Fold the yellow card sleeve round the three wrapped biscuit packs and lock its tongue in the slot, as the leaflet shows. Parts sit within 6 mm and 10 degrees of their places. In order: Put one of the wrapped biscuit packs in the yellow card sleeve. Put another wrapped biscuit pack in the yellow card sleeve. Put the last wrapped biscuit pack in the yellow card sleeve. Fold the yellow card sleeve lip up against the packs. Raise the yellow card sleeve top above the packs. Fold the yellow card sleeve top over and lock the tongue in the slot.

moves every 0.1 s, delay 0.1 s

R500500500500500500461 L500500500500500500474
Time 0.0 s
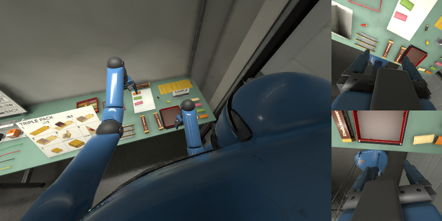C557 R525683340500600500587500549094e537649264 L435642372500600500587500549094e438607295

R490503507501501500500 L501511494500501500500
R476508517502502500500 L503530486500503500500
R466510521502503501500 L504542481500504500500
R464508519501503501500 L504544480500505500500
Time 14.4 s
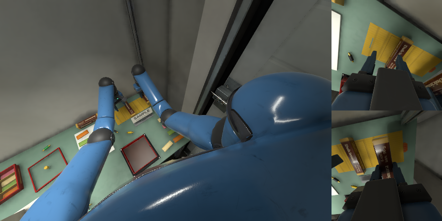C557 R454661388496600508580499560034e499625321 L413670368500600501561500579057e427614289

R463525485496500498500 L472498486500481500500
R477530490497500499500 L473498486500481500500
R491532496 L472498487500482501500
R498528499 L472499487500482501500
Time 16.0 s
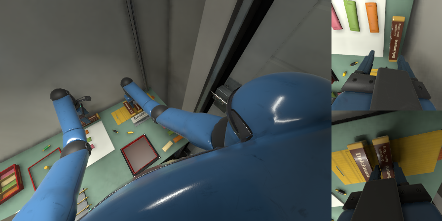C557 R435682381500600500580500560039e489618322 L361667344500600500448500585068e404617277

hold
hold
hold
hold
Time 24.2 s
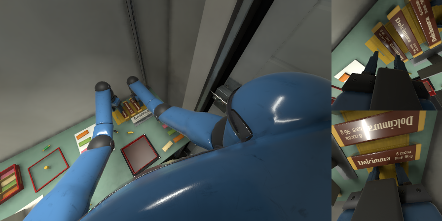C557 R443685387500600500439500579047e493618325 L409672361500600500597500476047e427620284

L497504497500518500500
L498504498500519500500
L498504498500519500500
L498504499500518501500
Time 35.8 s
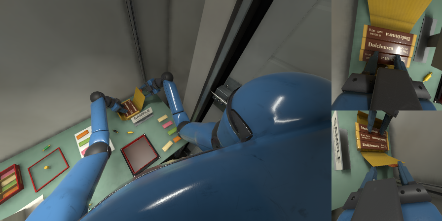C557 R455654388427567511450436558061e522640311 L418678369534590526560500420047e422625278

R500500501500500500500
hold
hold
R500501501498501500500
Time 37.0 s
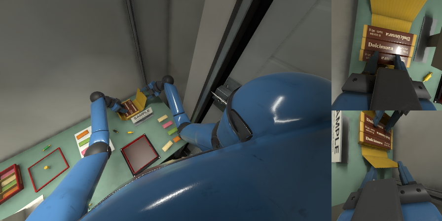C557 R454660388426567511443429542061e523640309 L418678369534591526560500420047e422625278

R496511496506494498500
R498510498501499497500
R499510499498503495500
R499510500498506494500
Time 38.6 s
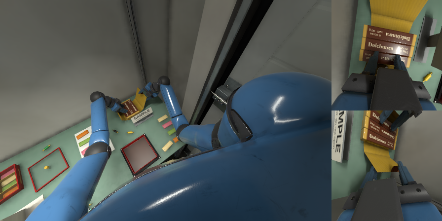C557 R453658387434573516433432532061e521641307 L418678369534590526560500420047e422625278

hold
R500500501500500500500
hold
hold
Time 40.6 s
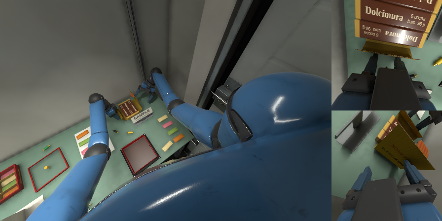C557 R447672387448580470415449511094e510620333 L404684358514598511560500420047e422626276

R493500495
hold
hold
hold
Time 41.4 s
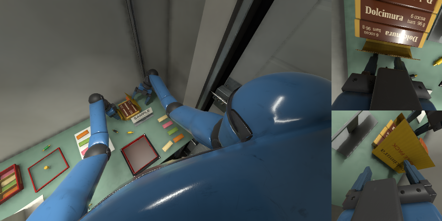C557 R443672384449581470414449509094e508622330 L404684358514598511560500420047e422626276

R479512483498505497500 L503497502
R488507490500501499500 L503497502
R493504495500502498500 L503496503
R496502496500504495500 L504496503
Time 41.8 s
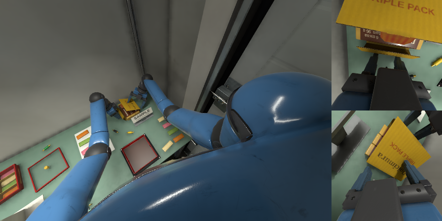C557 R435677378450582471413453515094e504624326 L406683359514598511560500420047e423626277

R496501496504505491500 L504497503
R494501495507504487500 L503497502
R495501496507503488500 L503497502500500500500
R496500498506501491500 L503498502
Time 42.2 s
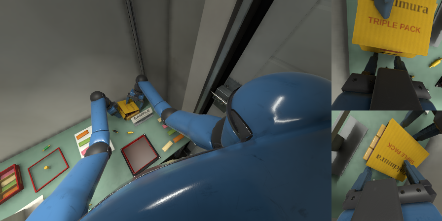C557 R433678376460589478409463519094e501625323 L407682360514598511560500420047e423625277

R499501499504500495500
R500500500
hold
hold
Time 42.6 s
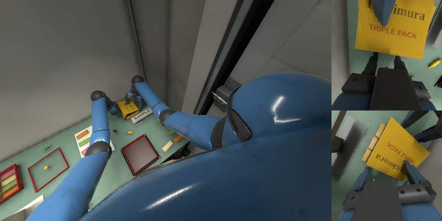C557 R432678376467593484406470518094e499626321 L408681361514598510561500420047e423625278

hold
hold
R500501500501500497500
R500501500503501494500 L499499499
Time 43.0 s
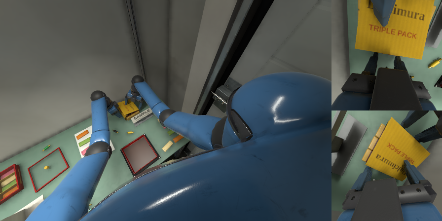C557 R432678376467593484406470518094e499626321 L408681361514598510561500420047e423625278

R500501499504501493500
R500502499505501492500
R500502499506501492500 L501500500
R500502500505501492500
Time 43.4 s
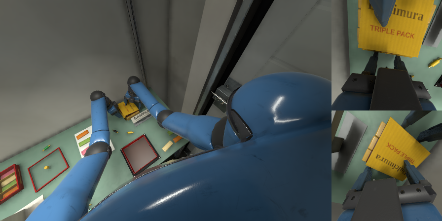C557 R432678376478597491404479517094e496625320 L407681360514599510561500420047e423625278

R500502500503501495500
hold
hold
hold
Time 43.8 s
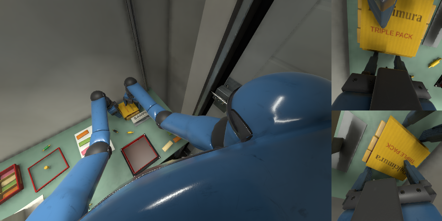C557 R432679376483598496403484518094e495625318 L407681360514598510561500420047e423625278

hold
hold
R500501500501500498500
R500502500502500496500 L501500501
R500502500503500496500
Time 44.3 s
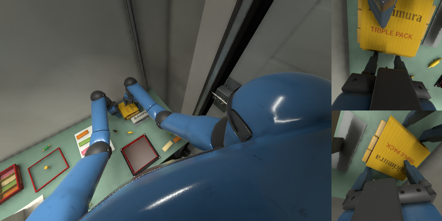C557 R432679376484599496403485517094e494625318 L407681360514598510561500420047e423625278

R500502500503501496500 L501499501
R500502500503501496500
R500501500503500495500 L501500501
R500502500502500495500
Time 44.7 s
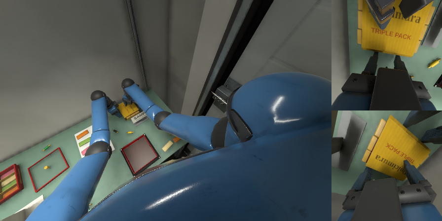C557 R432679376489599501402489518094e493625317 L408681361514598511561500420047e423625278

R500503500502501496500
hold
hold
R506487504 L490489496500500500519
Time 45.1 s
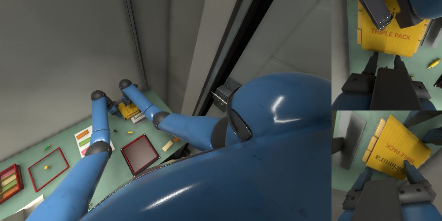C557 R432679376494600504402493518094e491624317 L408681361514599511561500420047e423624279

R511471508 L479478492
R515463512 L476472493
R518465514 L478469497
R521467516 L479466501
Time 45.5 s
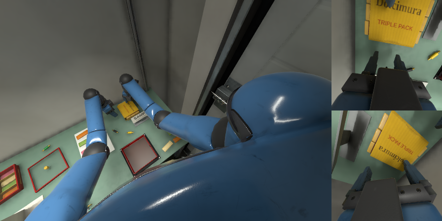C557 R436669379494600504402494518094e493624318 L401673358514598511561500420052e420624277

R521471516 L482469503
R513483510 L489481502
R505495504
R500499500
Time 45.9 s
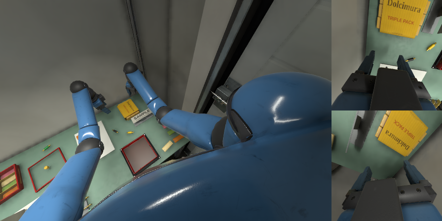C557 R444657385494600504402494518094e495622323 L393661359514598511561500420066e416619280

hold
hold
hold
hold
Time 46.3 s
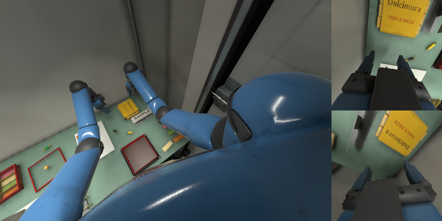C557 R444657385495600504402494518094e495622323 L393661359514598511561500420066e416619281

hold
hold
hold
hold
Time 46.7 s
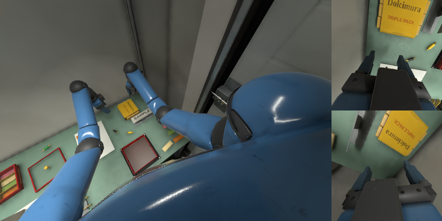C557 R444657385495600504402494518094e495622323 L393661359514599511561500420066e416619281

hold
hold
hold
hold
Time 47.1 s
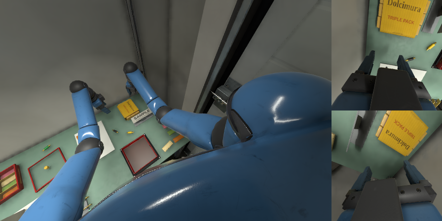C557 R444657385495600504402494518094e495622323 L393661359514599511561500420066e416619281

done
